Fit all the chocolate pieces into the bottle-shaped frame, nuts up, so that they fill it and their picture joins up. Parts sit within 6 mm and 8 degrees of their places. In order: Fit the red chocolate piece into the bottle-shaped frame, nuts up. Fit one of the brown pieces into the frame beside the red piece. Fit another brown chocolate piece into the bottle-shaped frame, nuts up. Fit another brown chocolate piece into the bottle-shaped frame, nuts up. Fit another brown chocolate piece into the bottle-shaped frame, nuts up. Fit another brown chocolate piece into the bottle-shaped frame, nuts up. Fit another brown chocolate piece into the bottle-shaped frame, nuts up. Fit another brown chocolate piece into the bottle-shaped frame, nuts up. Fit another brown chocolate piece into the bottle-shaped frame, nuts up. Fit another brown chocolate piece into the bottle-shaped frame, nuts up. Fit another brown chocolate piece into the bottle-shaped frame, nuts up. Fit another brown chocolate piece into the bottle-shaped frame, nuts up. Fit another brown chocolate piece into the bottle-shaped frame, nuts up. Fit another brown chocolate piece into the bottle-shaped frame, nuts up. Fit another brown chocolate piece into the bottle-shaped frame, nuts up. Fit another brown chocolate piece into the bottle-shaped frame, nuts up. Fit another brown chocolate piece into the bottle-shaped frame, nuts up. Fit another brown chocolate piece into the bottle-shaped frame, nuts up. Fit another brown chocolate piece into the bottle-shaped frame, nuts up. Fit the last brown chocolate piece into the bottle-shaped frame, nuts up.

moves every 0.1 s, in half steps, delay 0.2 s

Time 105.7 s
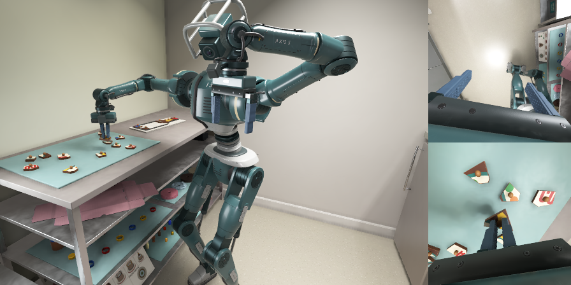C518 R363598559500600498599500513011e411535621 L511540406500600500435500576110e583494428

R533498602502506498500
R533498602502506498500
R533498600500506500500
R533498602500506500500e583526533
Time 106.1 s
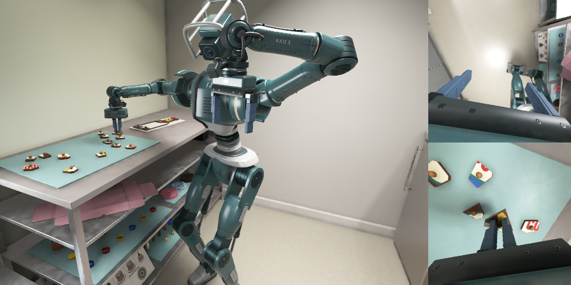C518 R370597580500600499600500508011e429542633 L511540406500600500435500576110e583493428

R533498602502506500500e580522526
R533500602502506500500e576518519
R533500602500508498500e571514514
R533500602500508498500e567508511
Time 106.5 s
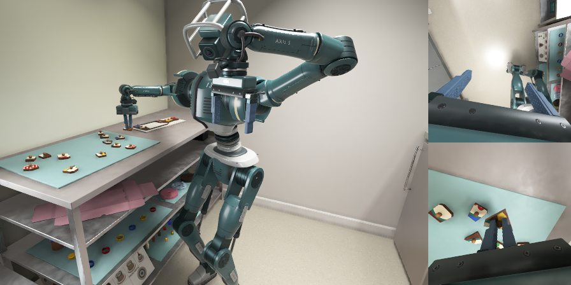C518 R378596602499600499600501503011e447547638 L511540406500600500435500576110e583494428

R531500602500506500500e562504508
R530502604502506500500e558504505
R528502604502506500500e546500503
R526504603500506500500e538498502
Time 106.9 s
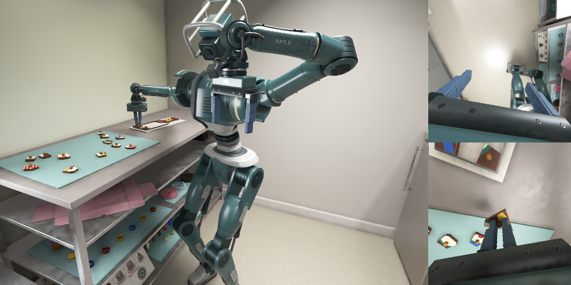C518 R385597624500600498600500498011e460549640 L511540406500600500435500576110e583494428

R524504603500506500500e528494502
R524504605502506500500e518494502
R524502603502508500500e514494501
R528504604e506494501
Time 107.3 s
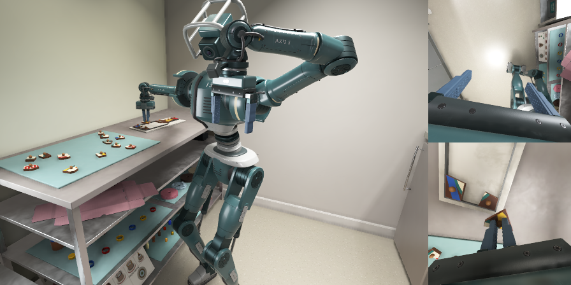C518 R391597646500600498600500494011e466548640 L511540406500600500435500576110e583494428

R531504602500506500500e504494501
R533504600500508500500e498492502
R540504598502508500500e498494502
R543504594502506500500
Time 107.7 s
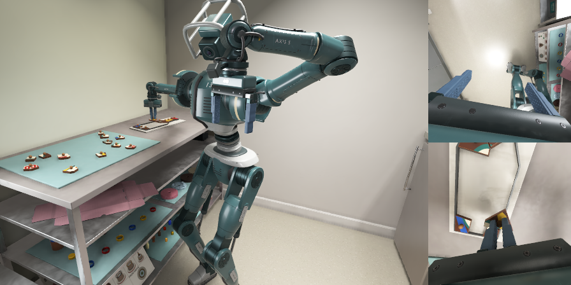C518 R398598668499600498599500489011e467547640 L511540406500600500435500576110e583494428

R541506583502504500500
R531506569502504500500
R519508549
R509514528500502498500
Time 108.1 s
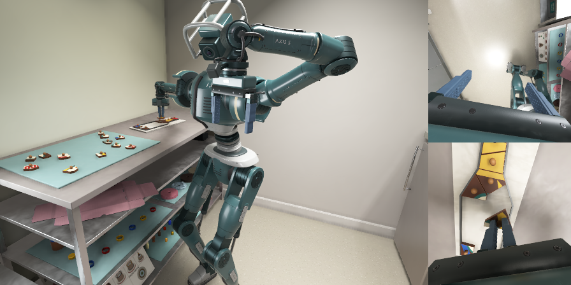C518 R407599687499600499599501484011e465545641 L512540406500600500435500576110e583494428

R504528513
R501536504
R500526500
hold
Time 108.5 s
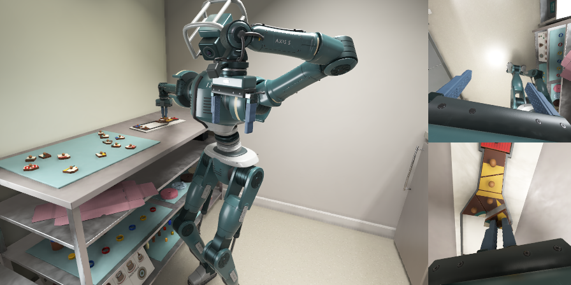C518 R409604693500600499599500483011e462546640 L511540406500600500435500576110e583494428

R500502500
hold
hold
hold
R500502498
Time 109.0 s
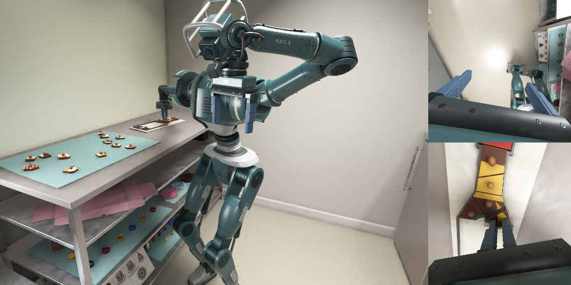C518 R409606693500600499599500483011e462547640 L511540406500600500435500576110e583494428

R500504498502502502500
R500508500
R500510500
R500510500
R500510500
